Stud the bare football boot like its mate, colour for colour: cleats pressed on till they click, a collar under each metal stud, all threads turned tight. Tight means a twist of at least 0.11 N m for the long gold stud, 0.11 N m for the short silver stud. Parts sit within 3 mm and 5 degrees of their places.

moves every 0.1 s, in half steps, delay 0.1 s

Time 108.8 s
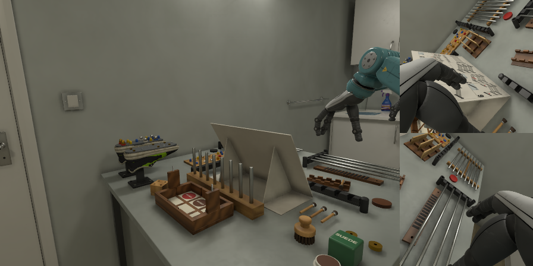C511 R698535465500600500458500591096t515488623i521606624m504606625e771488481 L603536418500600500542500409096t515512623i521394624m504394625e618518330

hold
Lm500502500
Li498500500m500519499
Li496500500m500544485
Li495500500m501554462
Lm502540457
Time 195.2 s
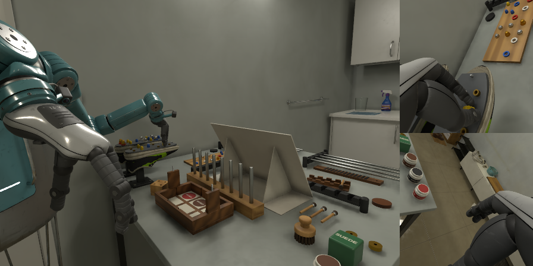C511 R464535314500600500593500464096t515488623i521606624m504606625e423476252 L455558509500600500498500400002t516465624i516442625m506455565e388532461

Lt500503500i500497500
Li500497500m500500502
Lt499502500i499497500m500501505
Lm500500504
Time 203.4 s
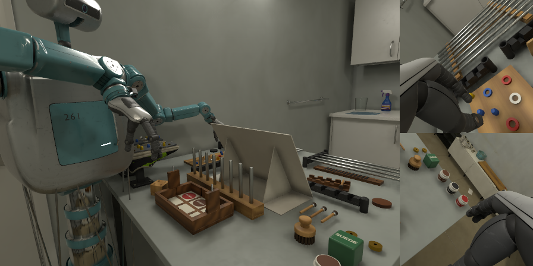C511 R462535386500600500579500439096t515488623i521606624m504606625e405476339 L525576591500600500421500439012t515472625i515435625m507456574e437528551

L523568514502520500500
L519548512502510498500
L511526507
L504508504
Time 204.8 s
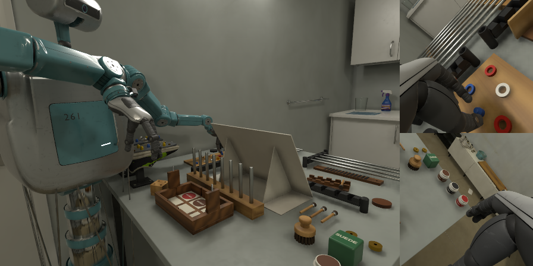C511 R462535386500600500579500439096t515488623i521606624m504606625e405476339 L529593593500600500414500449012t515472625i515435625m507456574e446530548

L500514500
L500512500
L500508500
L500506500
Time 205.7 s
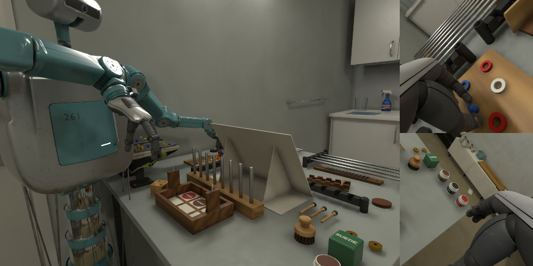C511 R462535386500600500579500439096t515488623i521606624m504606625e405476339 L529596593500600500414500449010t515471624i515435625m507456574e447531546

Lt500495500i500505500
Lt500494500i501507500
Lt500495500i501507500
Lt500497499i500504499
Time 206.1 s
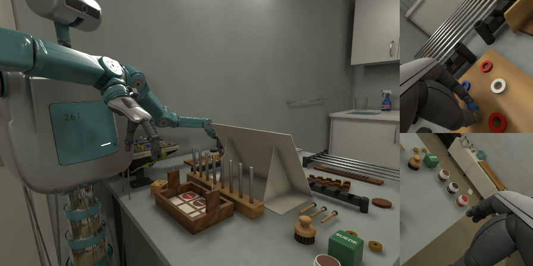C511 R462535386500600500579500439096t515488623i521606624m504606625e405476339 L529596593500600500414501449003t515465625i515439626m507456574e447531546

Lt501492497i501508497m500501498
Lt501487495i502512495m500500497
Lt501486495i502513495m500500497
Lt501486495i502514495m500500497
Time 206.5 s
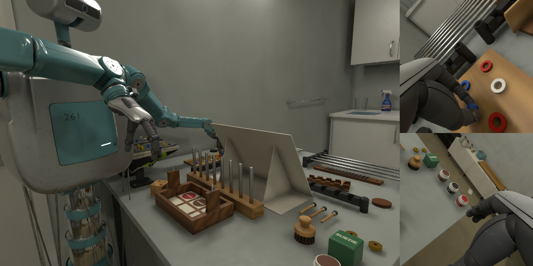C511 R462535386500600500579500439096t515488623i521606624m504606625e405476339 L529596593500600500414501449001t515464624i516441626m507456572e447531546

Lm500500497
Lt502486496m500500497
Lm500500497
hold
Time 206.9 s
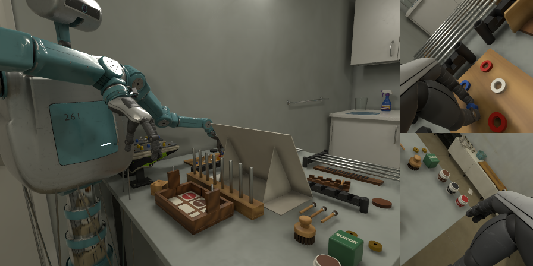C511 R462535386500600500579500439096t515488623i521606624m504606625e405476339 L529596593500600500414501449001t515464624i516441625m507456569e447531546

Lm500500497
L500498500
L500492500m500500497
L500486500
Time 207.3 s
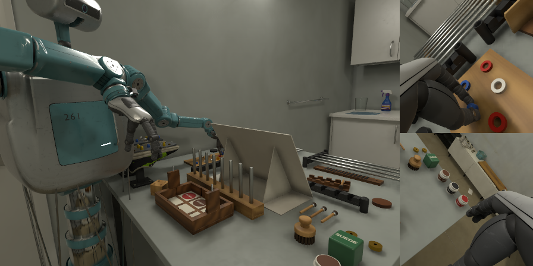C511 R462535386500600500579500439096t515488623i521606624m504606625e405476339 L529596593500600500414500449001t515464625i516441625m507456565e447531546

L500482502t502486495m500499498
L500474502
L500460500
L500440500e480480522
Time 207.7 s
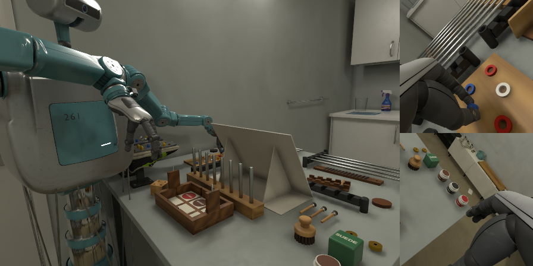C511 R462535386500600500579500439096t515488623i521606624m504606625e405476339 L529591593500600500414501449001t515464625i516441625m507455563e446530548

L498420500
L496406500
L496398500
L496394500
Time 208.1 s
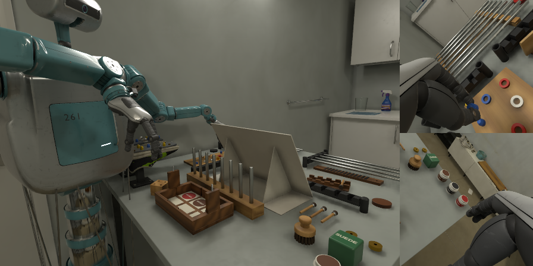C511 R462535386500600500579500439096t515488623i521606624m504606625e405476339 L528574593501600501414501449001t515464624i516441625m507455563e441525552

L496394500
L496400500500498502500
L496408500
L496422500
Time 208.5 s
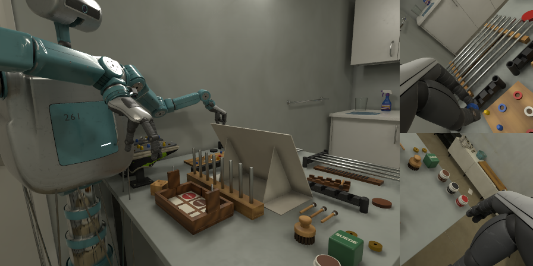C511 R462535386500600500579500439096t515488623i521606624m504606625e405476339 L527552594500600501414500449001t515464624i516441625m507455563e440519556

L496436502
L498458502
L500482500
hold
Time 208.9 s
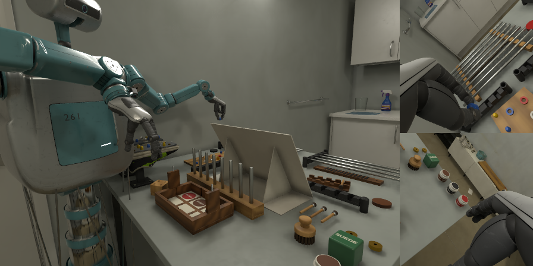C511 R462535386500600500579500439096t515488623i521606624m504606625e405476339 L527541594500600501414500449001t515464624i516441625m507455563e441514558

hold
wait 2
B502495502
B505487506
B509477509
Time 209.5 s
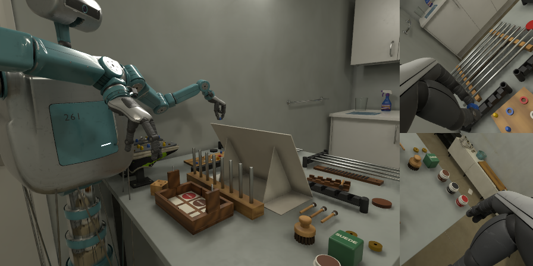C511 R462535386500600500580500439096t515488623i521606624m504606625e405476338 L526541594500600500414500448001t515464624i516441625m507455563e441514558

B513468513
B516460516
Lt503486495i502513496 B519454519
B522448521
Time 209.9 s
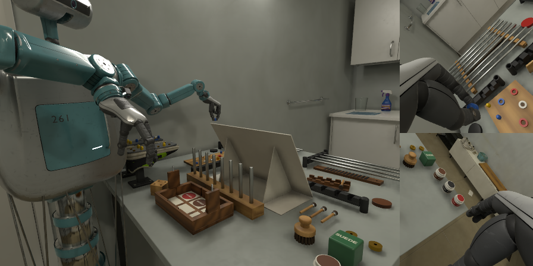C511 R460535375500600500582500442096t515488623i521606624m504606625e405476326 L517541585500600500416500445001t515464624i516441625m507455563e433514546

B524443524
L500498498 B525440525
B525438526
B526438526
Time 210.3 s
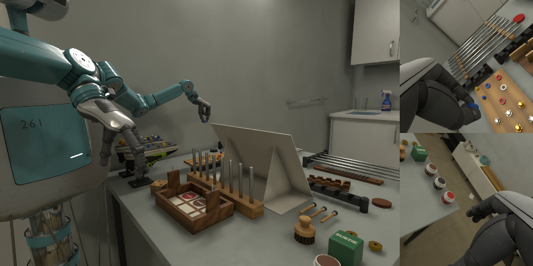C511 R459535355500600500586500448096t515488623i521606624m504606625e408476302 L501541569500600500420500439001t516464624i516441626m507455563e419514524

B526439526
B525441524
B523445523
B520450521
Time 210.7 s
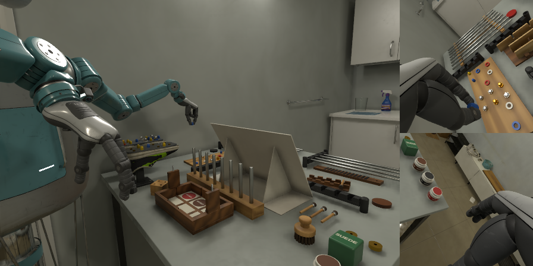C511 R459535333500600500589500455096t515488623i521606624m504606625e412476276 L484541549500600501425500433001t516464624i516441626m507455563e406514498

B518456518
B515463515
B512471512
B508480509
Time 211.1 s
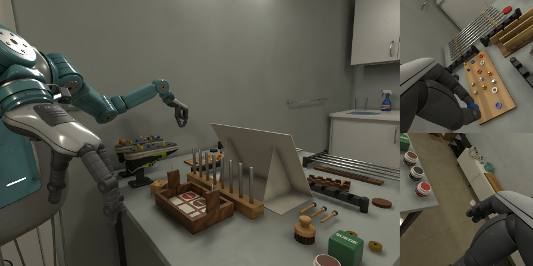C511 R460535317500600500592500460096t515488623i521606624m504606625e417476257 L473541534500600501429500429001t516464624i516441626m507455563e398514479

B504489505
hold
hold
hold
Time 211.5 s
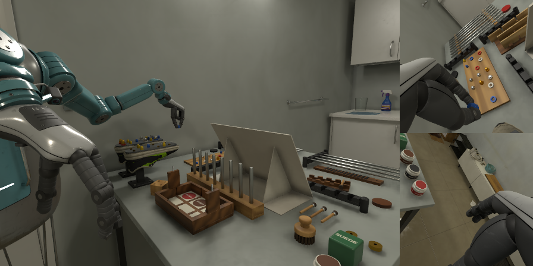C511 R461535312500600500593500462096t515488623i521606624m504606625e418476252 L469541529500600501431500428001t516464624i516441626m507455563e396514473

Lt500487496i502514495
hold
hold
hold
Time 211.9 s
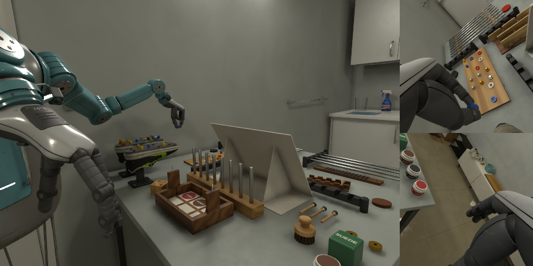C511 R461535313500600500592500462096t515488623i521606624m504606625e418476252 L469541530500600501431500428001t515464625i516441626m507455563e396514473

L483504487500496500500
L464506473500492500500
L442512459500486500500
L430518450498482500500
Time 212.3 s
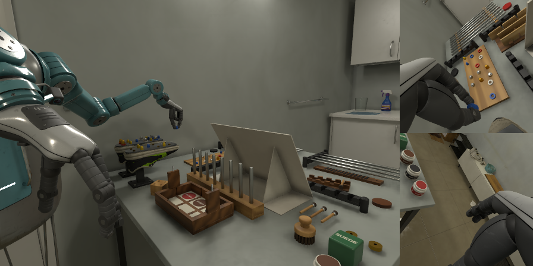C511 R461535313500600500592500462096t515488623i521606624m504606625e418476252 L466541527500600501433500426001t515464625i516441626m507455563e392516472

L427524448498480500500
L436528453498482500500
L457536469498488500500
L479538486
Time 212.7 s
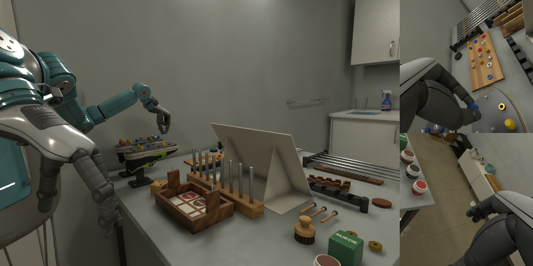C511 R461535313500600500592500462096t515488623i521606624m504606625e418476252 L452546517500600500443500418001t515464625i516441626m507455563e378524464

L494526497t502485495
L500512498500500500500
hold
hold
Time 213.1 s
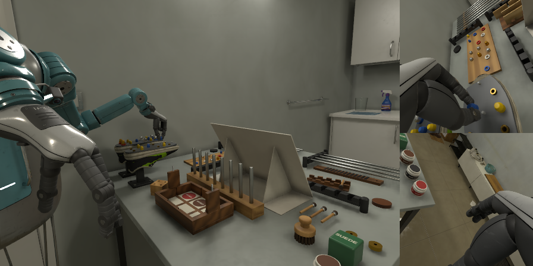C511 R461535313500600500592500462096t515488623i521606624m504606625e418476252 L449551515500600500445500417001t515464625i516441626m507455563e376527461

hold
hold
L502510502494500504500
L504522504489500509500
L504524504491500507500
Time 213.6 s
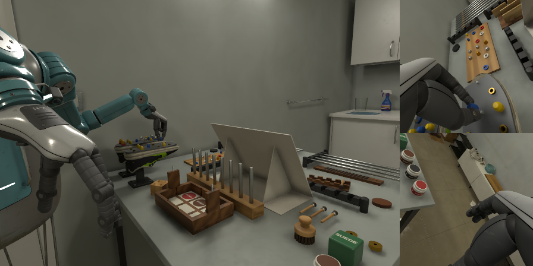C511 R461535312500600500592500462096t515488623i521606624m504606625e418476252 L449553515498600497445497417001t515464625i516441626m507455563e376527461

L502518502
L500512500
L498510498
L500508500
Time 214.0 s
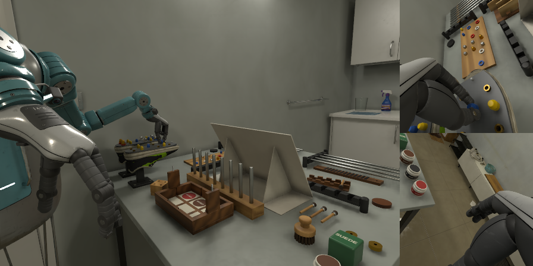C511 R461535313500600500592500462096t515488623i521606624m504606625e418476252 L450556515496600494445493417001t515464625i516441626m507455563e378527462

L502506500
hold
L500504500t502489497i502510497
L500504502t500496499i500503499
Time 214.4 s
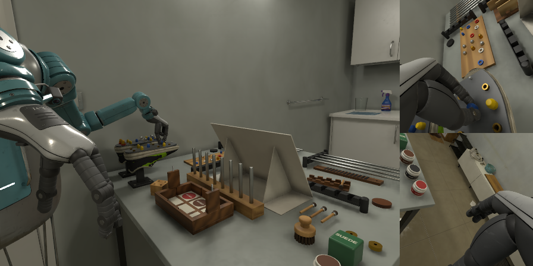C511 R461535312500600500592500462096t515488623i521606624m504606625e418476252 L450557515496600494445493417001t515464625i516441626m507455563e378527462

Lt500501500i500499500
Lt500501500i500499500
Lt500501500i500498500
Lt500501500i499497500
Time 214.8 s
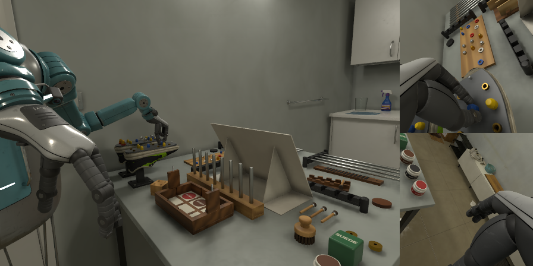C511 R461535313500600500592500462096t515488623i521606624m504606625e418476252 L450558515496600494445493417005t515467625i516440626m507455563e378527462

Lt500504500i499496500m500500502
Lt500504499m500499504
Lm500501505
Lt500501500m499502507
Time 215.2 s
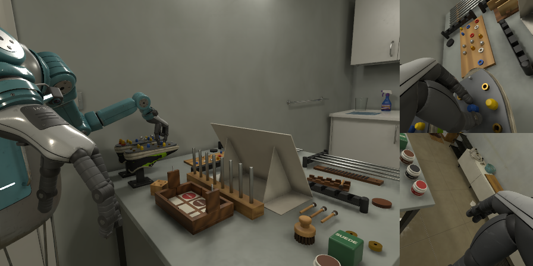C511 R461535313500600500592500462096t515488623i521606624m504606625e418476252 L450558515496600494445493417010t515470625i515436626m507454566e378527462

hold
L500490500t500499500m500501504
L500480500m500500502
L502476504506500496500m500500502
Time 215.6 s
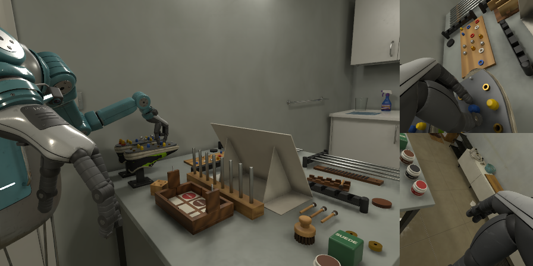C511 R461535313500600500592500462096t515488623i521606624m504606625e418476252 L450556515496600494445493417009t515471625i515436626m506457572e378527462

L505478510511500493500
L507486515509500493500
L511494517
L509500513
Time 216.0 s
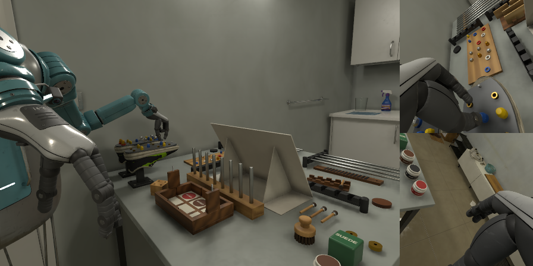C511 R461535313500600500592500462096t515488623i521606624m504606625e418476252 L451553518500600500445500417009t515470624i515436626m506457574e378527462

L504500506
hold
hold
L500504500
L500510500
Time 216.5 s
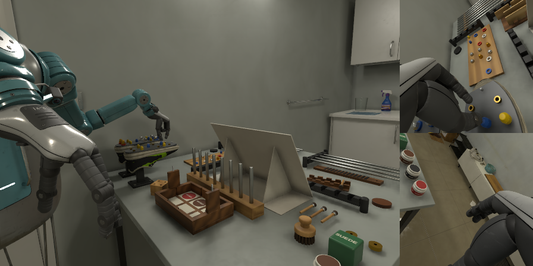C511 R461535313500600500592500462096t515488623i521606624m504606625e418476252 L452553519500600500445500417009t515470624i515436626m506457574e379527463

L498516500
L496518502
L496524502e492500497
L494532504e492502495
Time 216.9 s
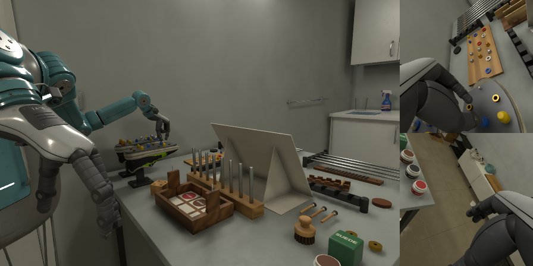C511 R460535312500600500592500462096t515488623i521606624m504606625e418476252 L452554519501600500445501417008t515470624i515436626m506457574e379527462

L495536506
L495536506
hold
hold
L498522504t499501501
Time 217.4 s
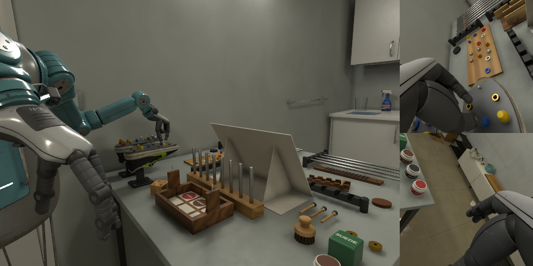C511 R460535312500600500592500462096t515488623i521606624m504606625e418476252 L452554519501600500444500417009t516470624i515436626m506457574e378526463

L500508502
L500496500
L502486500t499503501i500499500
L507472507502496500500
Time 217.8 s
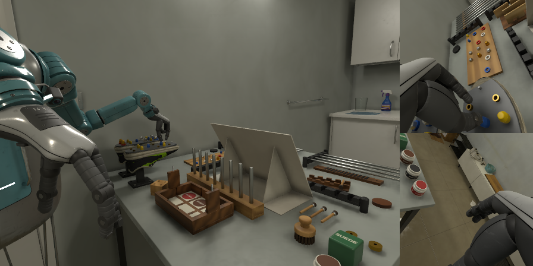C511 R461535313500600500592500462096t515488623i521606624m504606625e418476252 L452554519500600499445499417009t515471624i515436626m506457574e379526463

L516460519502490500500t500501500
L529454534500480500500
L538454543500472500500
L540462541500476500500
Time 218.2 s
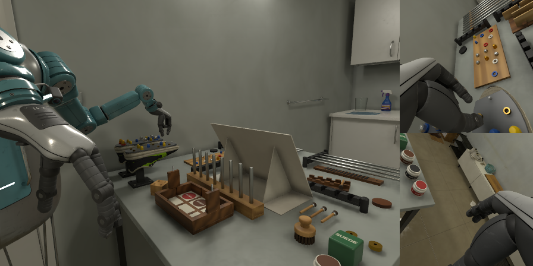C511 R461535313500600500592500462096t515488623i521606624m504606625e418476252 L455547523500600500451500413012t515473625i515435626m506457574e384523467

L531474534502484500500
L518488521502490500500
hold
L500500500500500500500
